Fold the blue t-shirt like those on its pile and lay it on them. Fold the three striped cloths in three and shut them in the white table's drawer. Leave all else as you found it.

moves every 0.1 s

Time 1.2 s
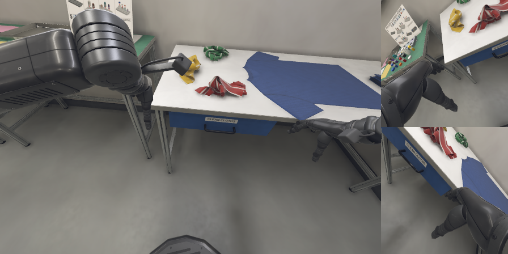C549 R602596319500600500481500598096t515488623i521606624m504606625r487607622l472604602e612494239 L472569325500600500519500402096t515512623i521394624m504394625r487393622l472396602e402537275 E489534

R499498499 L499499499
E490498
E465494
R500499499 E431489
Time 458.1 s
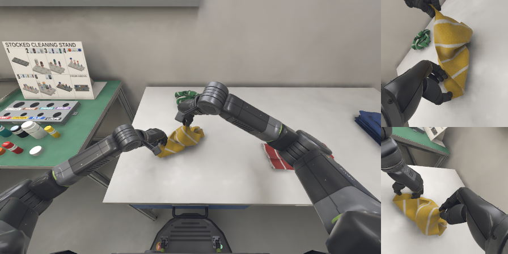C550 R495608347497600504439495579000t512538624i521550626m504546610r488550618l474553607e581589302 L464641337500600501452501412036t514482624i521431625m504431625r488432622l472429609e389601269 E500547

Lt501500500i500505500m500505500r500506500l500505500
Li500505500m500505500r500506500l500505500
L500505499500500500500i500505500m500505500r500506500l500505500
Li500505500m500505500r500506500l500505500
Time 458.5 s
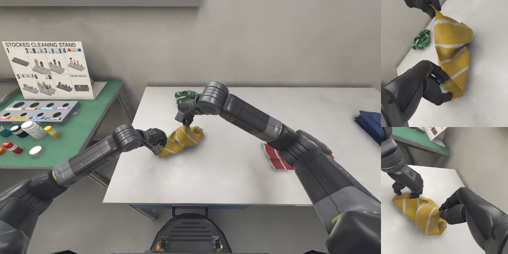C550 R495608346497600504439495579000t512538624i521550626m504546610r488550618l474553607e581589302 L464641337501600501452502412031t515483624i521437625m504438625r488439622l472435609e389601269 E500547

Li500505500m500505500r500506500l500505500
Li500505500m500505500r500506500l500505500
Li500505500m500505500r500506500l501505500
Li500505500m500505500r500506499l501505500
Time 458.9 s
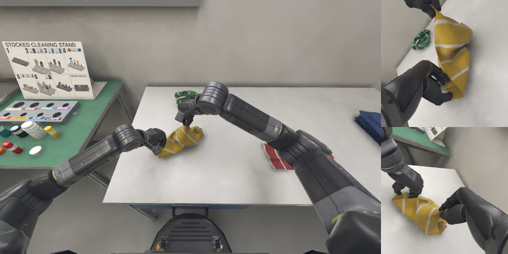C550 R495608346497600504439495579000t512538624i521550626m504546610r488550618l474553607e581589302 L464641337501600502452502412025t515483624i521443626m504444625r488447622l472442609e389601269 E500547

Li500505500m500505500r500506499l500505500
Li500506500m500505500l500505500
Li500506499m500505500l500505500
Lt500495500m500503500l500504500
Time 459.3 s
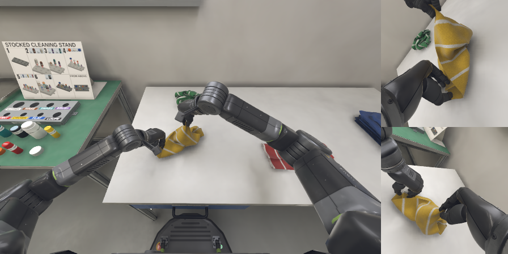C550 R495608346497600504439495579000t512538624i521550626m504546610r488550618l474553607e581589302 L464641337501600502452502412018t515483624i521450625m504451625r488453621l472448609e389601269 E500547

Lt501489500m500500499
Lt501485498i499504498m500501499
Lt501486498
Lt501490499i500504499m500503500
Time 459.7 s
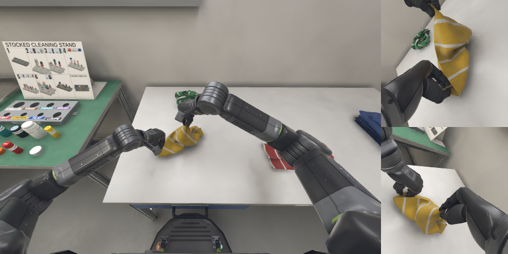C550 R495608347497600504439495579000t512538624i521550626m504546610r488550618l474553607e581589302 L464641337500600501452501412003t515472623i520454624m504453624r488453621l472451609e389601269 E500547

hold
Lt501494499i500504499m500502500
Lt501492499m500502500
hold
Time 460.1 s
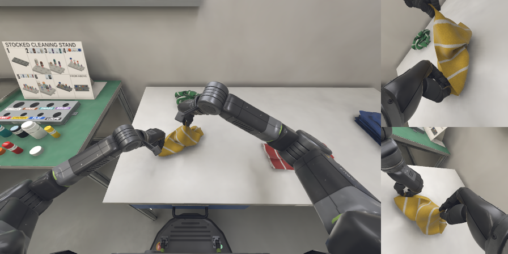C550 R495608347497600504439495579000t512538624i521550626m504546610r488550618l474553607e581589302 L464641337500600501452501412001t515471623i521455624m504454624r488453621l472451609e389601269 E500547

hold
Lt501491498
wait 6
R503498500 L499499498
R505495500 L497492498
R508492500500501500500 L496482498
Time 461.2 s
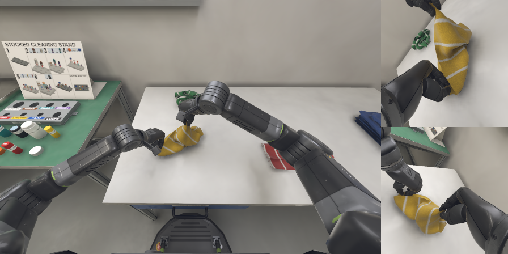C550 R495607346497600504439495579000t512538624i521550626m504546610r488550618l474553607e582588301 L463640337500600501452501412000t515470624i521455624m504454625r488453621l472451609e388601268 E500547

R510490499 L496474496
R512488498500501500500 L496470496
R513486498 L496468497
R515483498500501500500 L497464500500501500500
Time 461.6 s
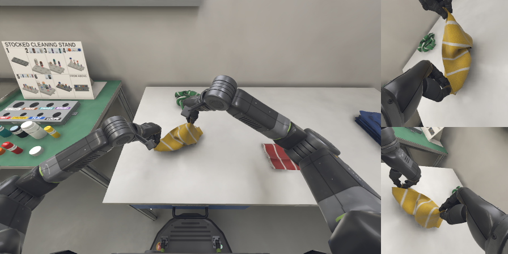C550 R500603346497600504440495580000t512538624i521550626m504546610r488550618l474553607e585586301 L461628336501600502452502412000t515470624i521455624m504454625r488453621l472451609e385596270 E500547

R518480497500502500500 L499461502
R518477496 L499459504
R519477496499501499500 L500459504
R519477496499501499500 L499459504500501500500
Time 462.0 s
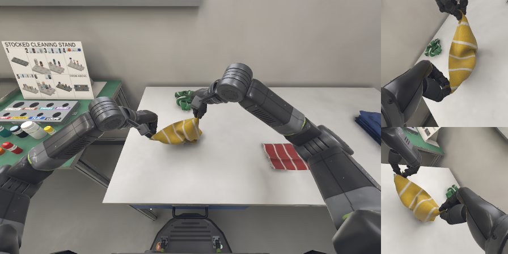C550 R507594345497600504441496581000t512538624i521550626m504546610r488550618l474553607e590582301 L460611337501600502451502413000t515470624i521455624m504454625r488453621l472451609e385590276 E500547

R519478496 L500460504
R520477498500501500500 L503460506
R521476501499501500500 L507460508500501500500
R523473507499501499500 L513460513499502501500
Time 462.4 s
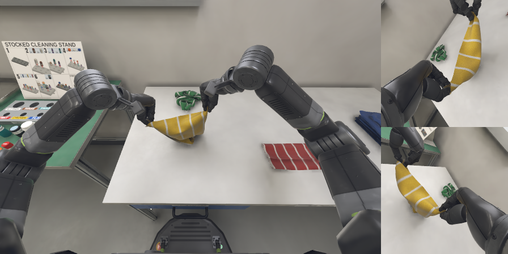C550 R516584345498600503442496582000t512538624i521550626m504546610r488550618l474553607e595577300 L461594340501600502450502413000t515470624i521455624m504454625r488453621l472451609e388584284 E500547

R525473511 L519462516499503501500
R526472513499500499500 L522463517
R526471513 L522462517500502500500
R525471512 L521462517500502500500
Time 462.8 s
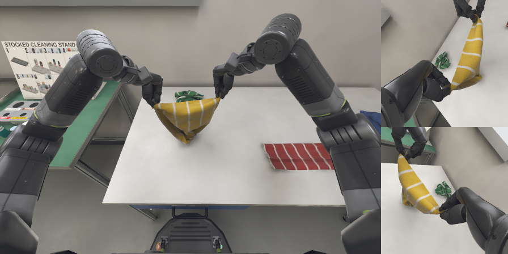C550 R526573350499600502443498582000t512538624i521550626m504546610r488550618l474553607e598569300 L469578348500600500447500415000t515470624i521455624m504454625r488453621l472451609e399575297 E500547

R525472512499500500500 L520463517500502500500
R525471512 L520463517501502500500
R525472513500500499500 L521464517501502500500
R525474514500500499500 L522466517500502500500
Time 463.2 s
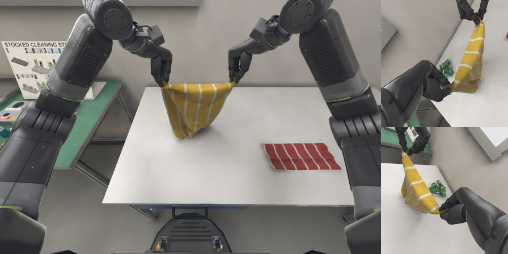C550 R537561356500600501443499582000t512538624i521550626m504546610r488550618l474553607e600562300 L478563356500600500444500417000t515470624i521455624m504454625r488453621l472451609e411564306 E500547

R526476516 L522469519500502500500
R527481520 L523477522
R527484524 L524484524
R526487525 L525487525
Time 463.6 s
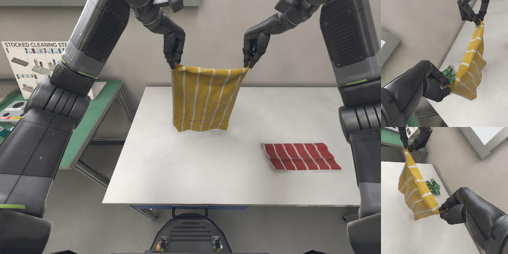C550 R549553365500600500443500582000t512538624i521550626m504546610r488550618l474553607e599556301 L488553365500600499443499418000t515470624i521455624m504454625r488453621l472451609e424553311 E500547

R526487525 L525487526
R527486525 L525487525501500500500
R527486525 L524487525
R526486525 L525486526
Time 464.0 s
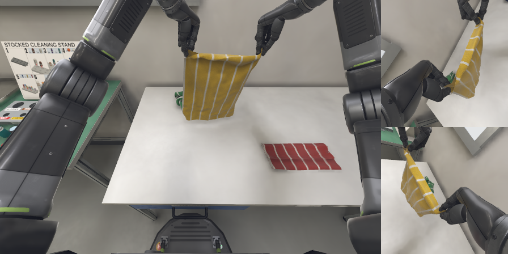C550 R560547376499600500442500582000t512538624i521550626m504546610r488550618l474553607e596549302 L499548376499600499442499418000t515470624i521455624m504454625r488453621l472451609e439544313 E500547

R525487524 L524487525
R520489519 L519490520e536468492
R514492514 L513493514e527471491
R507495507 L505494507
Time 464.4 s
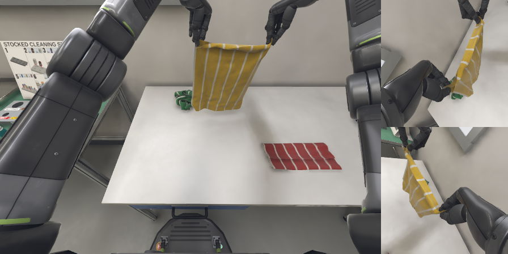C550 R570543385499600500443500582000t512538624i521550626m504546610r488550618l474553607e590539304 L508544385499600499442499418000t515470624i521455624m504454625r488453621l472451609e454530309 E500547

hold
hold
hold
hold
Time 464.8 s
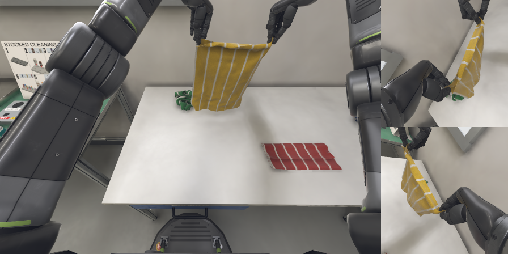C550 R570543386500600500443500582000t512538624i521550626m504546610r488550618l474553607e590539304 L509543386500600500443500418000t515470624i521455624m504454625r488453621l472451609e455529309 E500547

hold
R498498497 L498499498
R497498497 L497499498
hold
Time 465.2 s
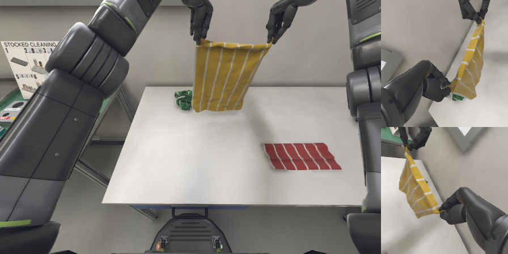C550 R570543385500600500443499582000t512538624i521550626m504546610r488550618l474553607e590539304 L508543386500600500443500418000t515470624i521455624m504454625r488453621l472451609e455530309 E500547

hold
hold
hold
hold
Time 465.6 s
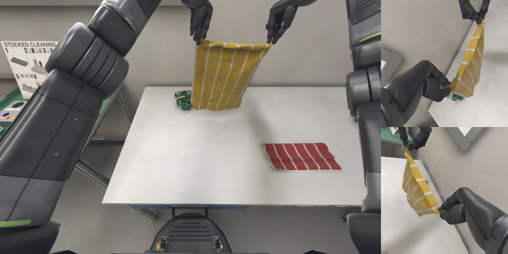C550 R570543385500600500443500582000t512538624i521550626m504546610r488550618l474553607e590539304 L508543386500600500443500418000t515470624i521455624m504454625r488453621l472451609e455530309 E500547

hold
hold
hold
hold
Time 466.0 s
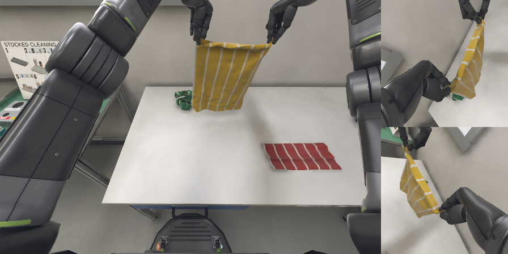C550 R570543385500600500443500582000t512538624i521550626m504546610r488550618l474553607e590539304 L508543386500600500443500418000t515470624i521455624m504454625r488453621l472451609e455530309 E500547

hold
hold
hold
hold
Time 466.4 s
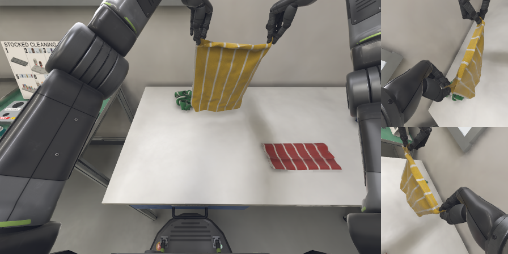C550 R570543385500600500443500582000t512538624i521550626m504546610r488550618l474553607e590539304 L508543386500600500443500418000t515470624i521455624m504454625r488453621l472451609e455530309 E500547

hold
hold
hold
hold
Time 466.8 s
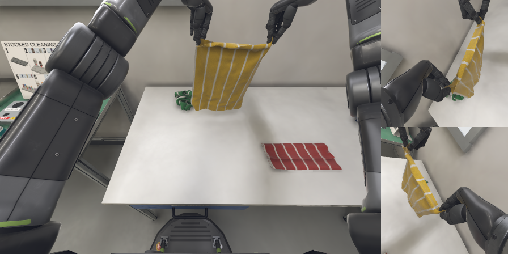C550 R570543385500600500443500582000t512538624i521550626m504546610r488550618l474553607e590539304 L508543386500600500443500418000t515470624i521455624m504454625r488453621l472451609e455530309 E500547

hold
hold
hold
hold
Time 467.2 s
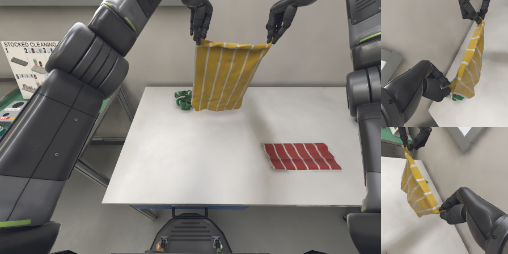C550 R570543385500600500443500582000t512538624i521550626m504546610r488550618l474553607e590539304 L508543386500600500443500418000t515470624i521455624m504454625r488453621l472451609e455530309 E500547

hold
hold
hold
hold
hold
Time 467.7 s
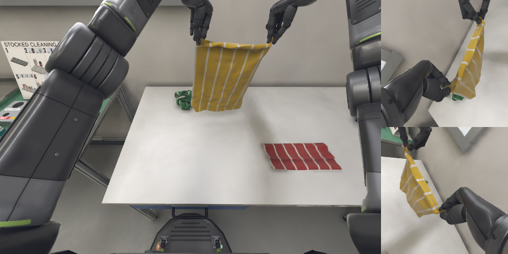C550 R570543385500600500443500582000t512538624i521550626m504546610r488550618l474553607e590539304 L508543386500600500443500418000t515470624i521455624m504454625r488453621l472451609e455530309 E500547

hold
hold
hold
hold
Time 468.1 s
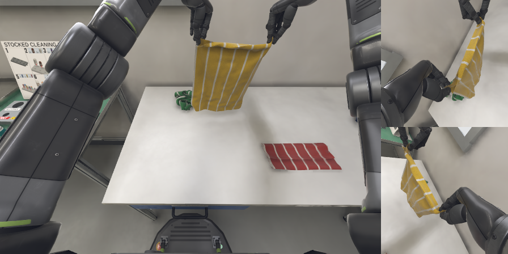C550 R570543385500600500443500582000t512538624i521550626m504546610r488550618l474553607e590539304 L508543386500600500443500418000t515470624i521455624m504454625r488453621l472451609e455530309 E500547

hold
hold
hold
hold
R499504500 L498505499
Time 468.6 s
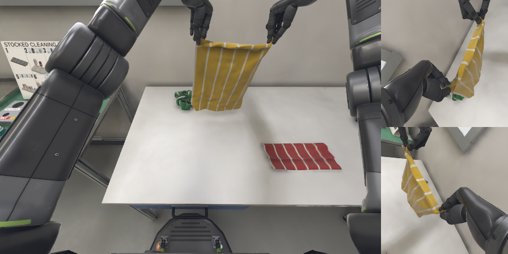C550 R570543385500600500443500582000t512538624i521550626m504546610r488550618l474553607e590539304 L508543386500600500443500418000t515470624i521455624m504454625r488453621l472451609e455530309 E500547

R499510501 L497511501
R500518503 L497519504e494509503
R501523504 L497522504e490508503
R501524497 L497523496e480513505
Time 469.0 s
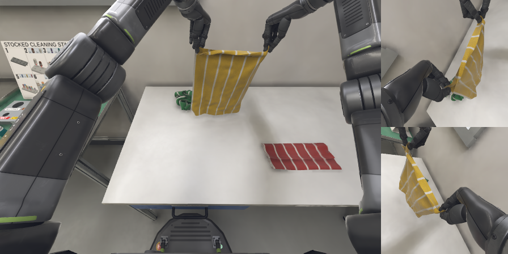C550 R571552387500600500443500582000t512538624i521550626m504546610r488550618l474553607e592544304 L508552388499600500443500418000t515470624i521455624m504454625r488453621l472451609e451533311 E500547

R499522487e519523492 L498522486
R499521479 L497523479
R499519476500500500500 L498520476
R500522476 L498522476
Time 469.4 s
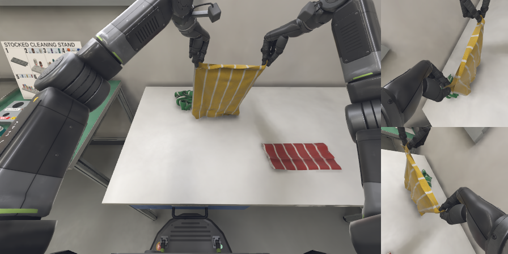C550 R571561379500600501443500582000t512538624i521550626m504546610r488550618l474553607e601555299 L507562380500600501443500418000t515470624i521455624m504454625r488453621l472451609e439542313 E500547

R499521477 L499521477
R499521478 L499521478
R499521477 L498521477
R499521477 L498521477e487521499
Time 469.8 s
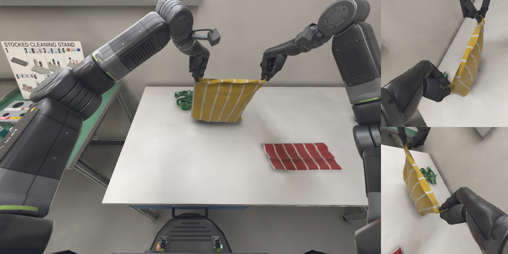C550 R571571370500600501443500582000t512538624i521550626m504546610r488550618l474553607e609564292 L507572370500600501443500418000t515470624i521455624m504454625r488453621l472451609e430549312 E500547

R499520477 L498520477
R499520476 L499520476
R499519474 L499520474
R499521473 L499521473
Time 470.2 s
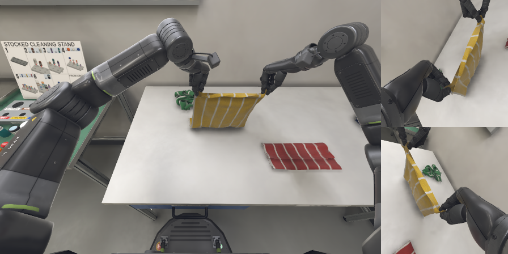C550 R571580360500600501443500582000t512538624i521550626m505546610r488550618l474553607e616570283 L507581360500600500443500418000t515470624i521455624m504454625r488453621l472451609e425557311 E500547

R499520473 L498520474
R499520474 L499520474
R499520474e515503474 L499521473
R499520474 L499520473
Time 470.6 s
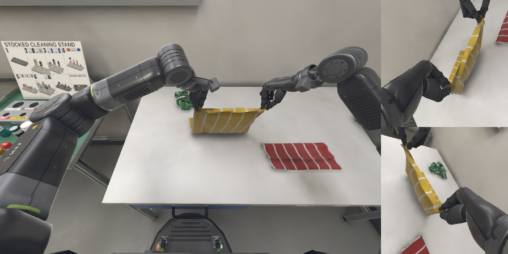C550 R571589349500600500443500582000t512538624i521550626m505545610r488550618l474553607e623574273 L507590349500600500443500418000t515470624i521455624m504454625r488453621l472451609e420563310 E500547

R499520473 L498520474
R499521473 L498521474
R499520474 L499521473
R499520474 L499520474499500500500
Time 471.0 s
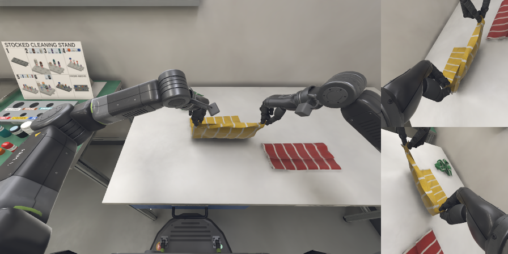C550 R571599338500600500443500582000t512538624i521550626m505545610r488550618l474553607e629574261 L507599339500600500443500418000t515470624i521455624m504454625r488453621l472451609e417569308 E500547

R499519475 L499520474
R499519475 L499519474
R499519475 L499519475
R500519475 L498519475e497510496
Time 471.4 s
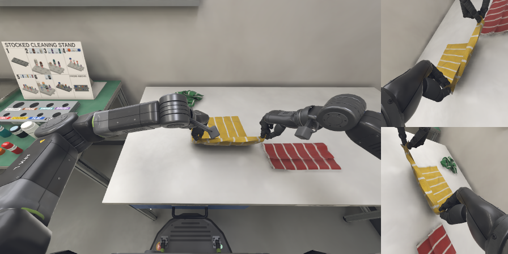C550 R571608328500600500443500582000t512538624i521550626m505545610r488550618l474553607e633569250 L507608328500600500443500418000t515470624i521455624m504454625r488453621l472451609e415575306 E500547

R500518475 L498518475
R499518475 L499518475
R499518475 L499519475
R499518475 L499519476
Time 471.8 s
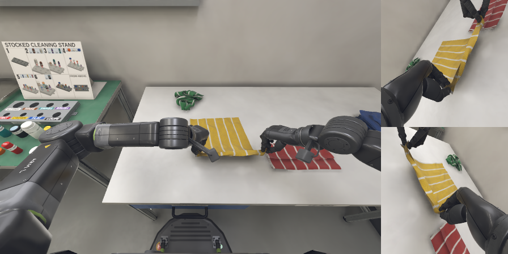C550 R571615319500600500443500582000t512538624i521550626m505545610r488550618l474553607e636559241 L507615319500600500443500418000t515470624i521455624m504454625r488453621l472451609e414581304 E500547

R499518476 L499519476
R499519476 L499518476
R500517477 L499517476
R499514479 L499514479
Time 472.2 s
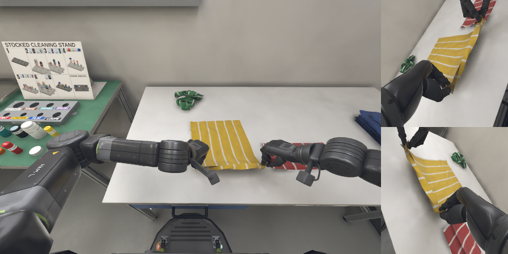C550 R571623309500600500443500582000t512538624i521550626m505545610r488550618l474553607e637550236 L507623309500600500443500418000t515470624i521455624m504454625r488453621l472451609e415587301 E500547

R499512480 L499512481e503509497
R499512481 L499512481e503508497
R499512481 L499512482
R499512482 L499512482
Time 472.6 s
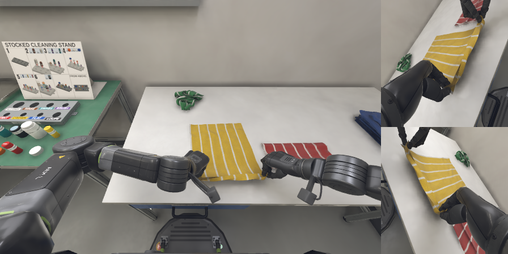C550 R571629299500600500443500582000t512538624i521550626m505545610r488550618l474553607e636544234 L507629300500600500443500418000t515470624i521455624m504454625r488453621l472451609e416591300 E500547

R499511482 L499512482
R499509485 L499509485
R499506490m501497499 L499506489
R499503495
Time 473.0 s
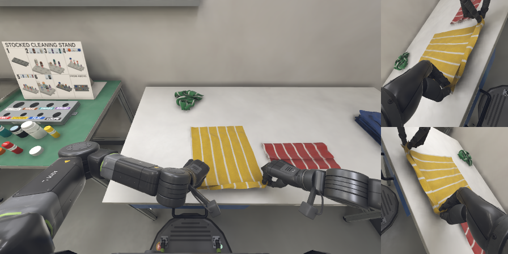C550 R570633294500600500443500582000t512538624i521550626m505545610r488550618l474553607e636542233 L507633294500600500443500418000t515470624i521455624m504454625r488453621l472451609e417596297 E500547

L499501499
Rm501497498
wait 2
L499499500
R500499501 L499499501
R500500502 L499499502
